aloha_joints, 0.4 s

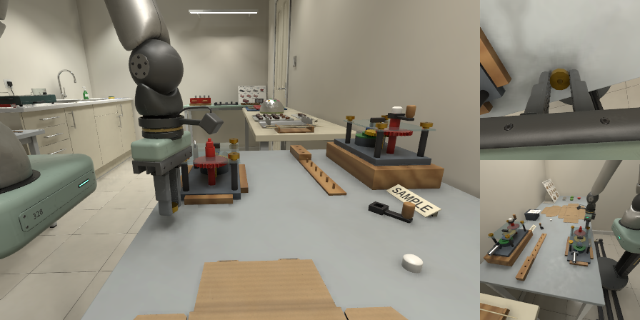R joints -22 21 -25 142 25 21 -9, 351 -6 837, 0 0 -100, -28 -96 0, 22. Torso joints 491. Base. Camera 451 -409 1029, 5 96 -28, 100 -6 -1
[-0.377, 0.362, -0.431, 2.481, 0.433, 0.362, -0.151, 0.20, 0.491, 0.000, 0.000, 0.000]

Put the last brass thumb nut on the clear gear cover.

[-0.543, 0.134, -0.444, 2.422, 0.100, 0.603, -0.295, 0.00, 0.491, 0.000, 0.000, 0.000]
